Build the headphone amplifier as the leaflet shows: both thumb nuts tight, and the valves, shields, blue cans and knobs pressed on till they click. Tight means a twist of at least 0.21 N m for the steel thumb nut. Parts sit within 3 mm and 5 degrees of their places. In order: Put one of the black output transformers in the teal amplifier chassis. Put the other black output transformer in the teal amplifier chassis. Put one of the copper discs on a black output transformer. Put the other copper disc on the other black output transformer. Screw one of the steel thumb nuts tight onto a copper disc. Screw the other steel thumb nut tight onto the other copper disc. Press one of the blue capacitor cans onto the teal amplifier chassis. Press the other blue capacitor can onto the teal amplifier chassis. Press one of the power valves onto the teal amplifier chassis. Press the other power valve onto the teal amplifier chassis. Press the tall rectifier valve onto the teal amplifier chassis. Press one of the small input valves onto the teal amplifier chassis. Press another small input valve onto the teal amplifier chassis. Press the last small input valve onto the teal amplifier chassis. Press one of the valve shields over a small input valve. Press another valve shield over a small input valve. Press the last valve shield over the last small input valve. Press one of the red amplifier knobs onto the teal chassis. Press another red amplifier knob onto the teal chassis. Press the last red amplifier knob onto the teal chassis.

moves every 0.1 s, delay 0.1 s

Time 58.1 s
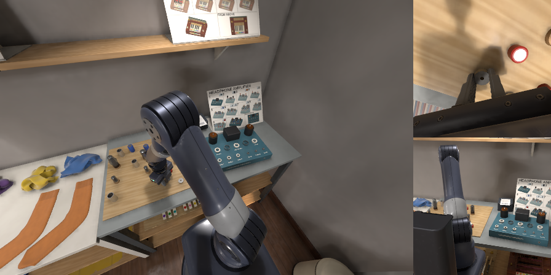C546 R448676337500600500546500589025e482546307

R505479501
R517474508
R531474516
R541479522500501500500
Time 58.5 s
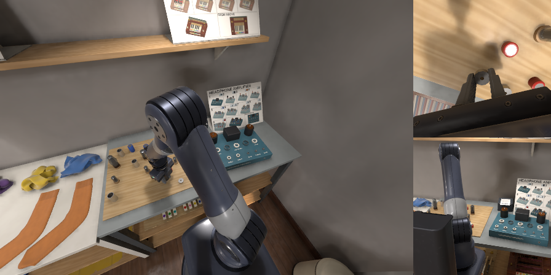C546 R453667340500600500546500589025e491540304

R545486524
R548489525500501499500
R548489526
R548489526501501500500
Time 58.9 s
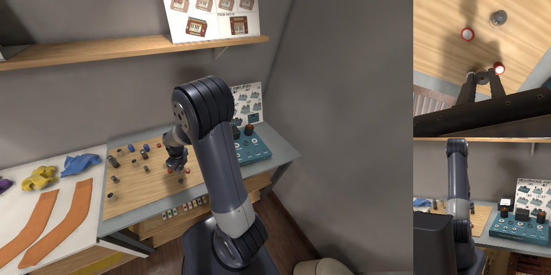C546 R472661350500600499547501588025e503536306

R548489525
R548489525500501499500
R547489526
R547489526500501499500
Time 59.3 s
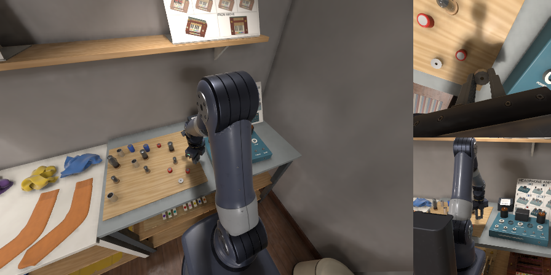C546 R493656361500600499549501587025e513535308

R547489526
R547489526501501499500
R547489527
R546489528
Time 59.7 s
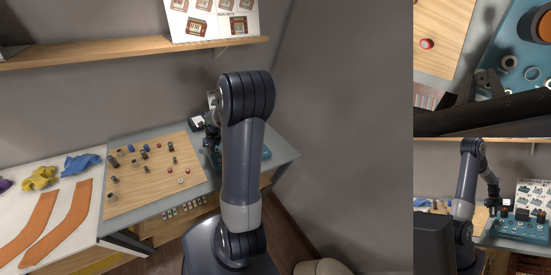C546 R513652372500600500550500587025e521536311

R545489529500501500500
R544490530
R545489531500501499500
R543489531501501499500
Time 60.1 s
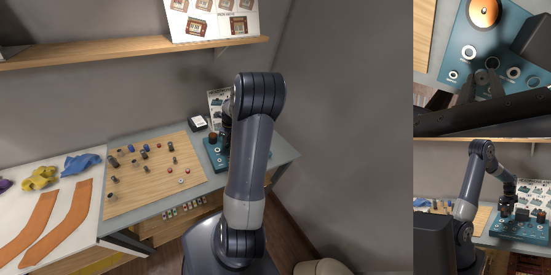C546 R533647385500600499551501586025e529540318

R542489532501501499500
R541489533500501500500
R540489534500501500500
R539490535
